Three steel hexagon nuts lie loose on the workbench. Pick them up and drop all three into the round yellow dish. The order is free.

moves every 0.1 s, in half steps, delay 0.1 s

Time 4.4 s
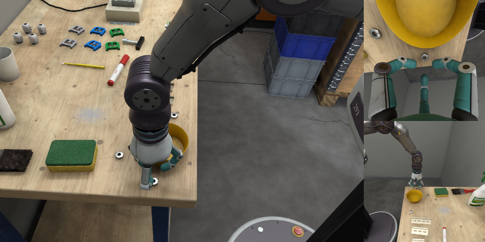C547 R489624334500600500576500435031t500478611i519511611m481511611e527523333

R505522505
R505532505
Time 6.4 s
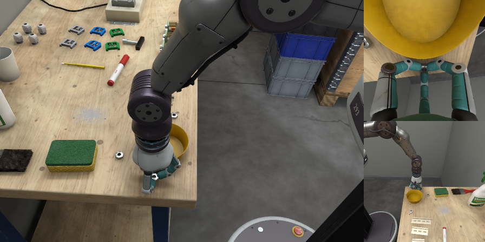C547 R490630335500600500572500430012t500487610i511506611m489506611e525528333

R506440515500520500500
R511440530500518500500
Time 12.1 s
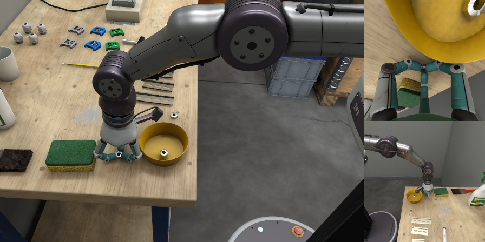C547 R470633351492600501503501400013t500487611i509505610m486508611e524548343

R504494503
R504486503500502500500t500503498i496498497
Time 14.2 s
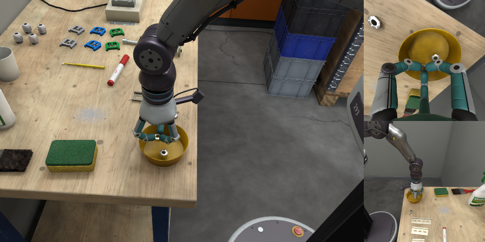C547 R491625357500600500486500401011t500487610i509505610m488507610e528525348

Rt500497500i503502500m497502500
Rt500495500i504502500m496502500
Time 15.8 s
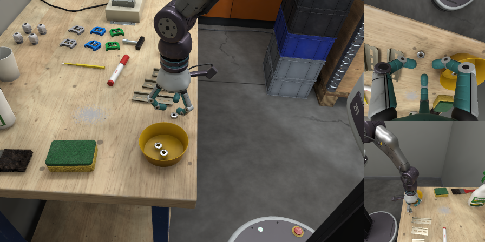C547 R499624381500600500470500405031t500478611i519511611m481511611e533524363

R503506507
R504504503
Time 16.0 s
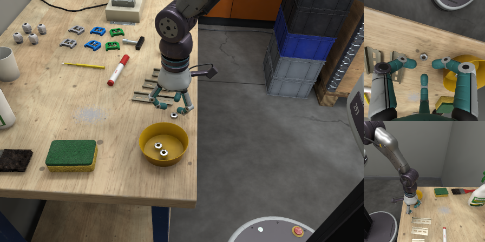C547 R499625382500600500469500405031t500478611i519511611m481511611e533525364

R502502500
hold
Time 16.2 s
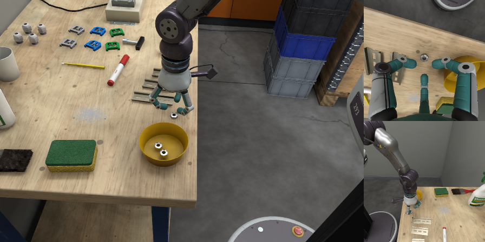C547 R499625382500600500469500405031t500478611i519511611m481511611e533526364

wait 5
R502500498
hold
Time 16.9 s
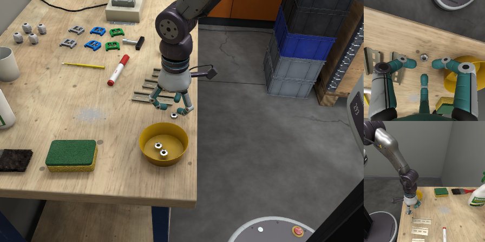C547 R499625382500600500469500405031t500478611i519511611m481511611e533526364

hold
hold
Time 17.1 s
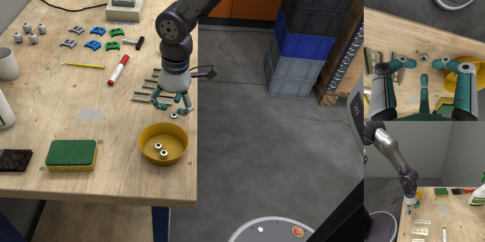C547 R499626382500600500469500405031t500478611i519511611m481511611e533526364

R504508501
R506518501
R506528503
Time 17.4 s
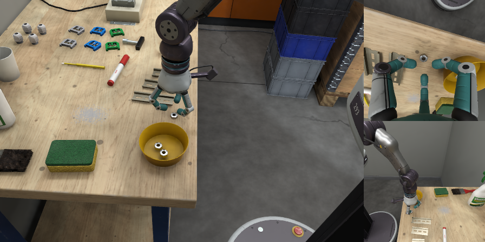C547 R500626382500600500469500405031t500478611i519511611m481511611e533526364

R504532503t500506500i496498500m504497500
R502526500
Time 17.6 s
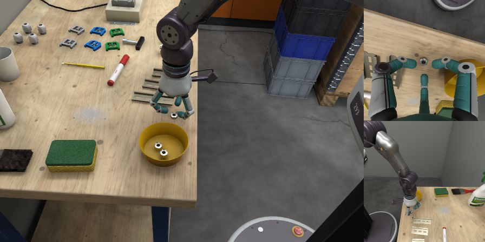C547 R500629382500600500469500405031t500478611i519511611m481511611e533529365

R502516500t500505500i496498500m504497500
R502508500t500503500i496498500m504497500
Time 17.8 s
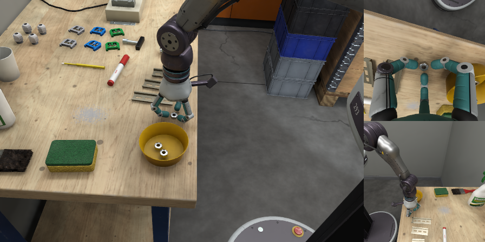C547 R500633382500600500469500405024t500482611i516510611m483510611e532531365

Rt500503500i496498500m504497500
Rt500503500i496498500m505497500
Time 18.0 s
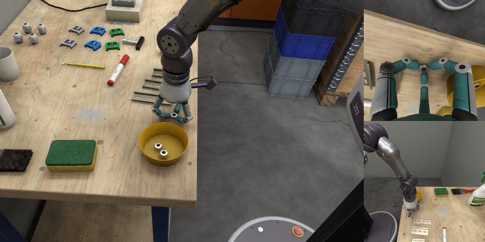C547 R500634382500600500469500405018t500484611i514508611m486508611e532532365

Rt500504500i496498500m505497500
Rt500500499i499500500m501500500
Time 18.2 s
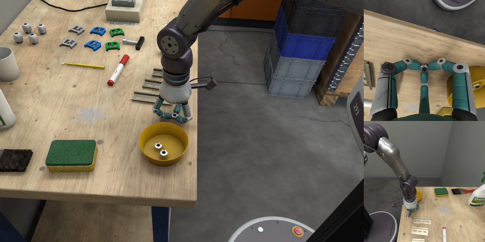C547 R500634382500600500469500405014t500486612i512507611m488507612e532532365

Rt500501498i497498498m503498497
Rt500503497i494497496m506497495
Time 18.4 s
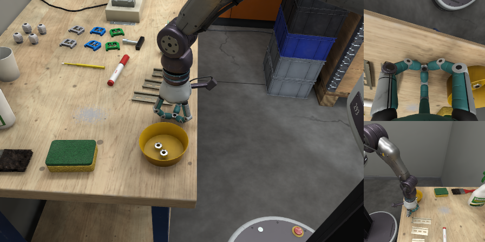C547 R500634382500600500469500405014t500486612i512507612m489506612e532532365

Rt500505497i493496494m508496494
Ri493496495m507496495
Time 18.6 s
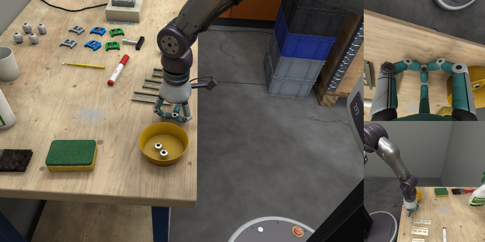C547 R500634382500600500469500405012t500486610i511506611m489506611e532532365

hold
R502498500
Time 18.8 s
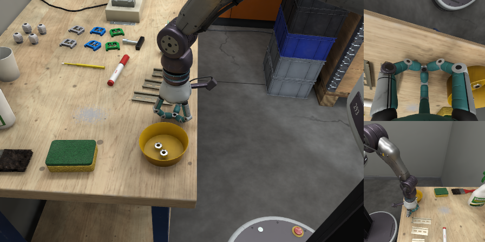C547 R500634382500600500469500405012t500486610i511506610m490506611e532532365

R502492500i494496496
R502484498
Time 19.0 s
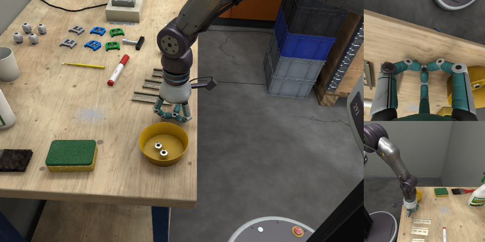C547 R500634382500600500469500405012t500487610i511506610m489506611e532532365

R501472492
R499462484
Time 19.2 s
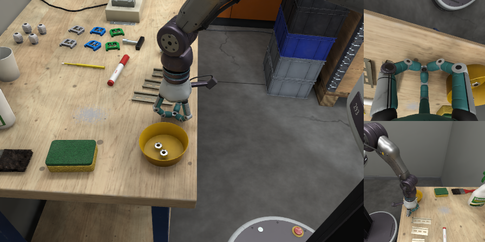C547 R500631382500600500469500405012t500487610i511506610m490506611e532529364

R498458465
R493458446
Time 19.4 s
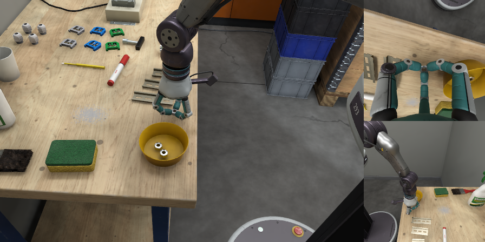C547 R500628381500600500469500405012t500487610i511506610m490506611e533527364

R490468427
R489482419
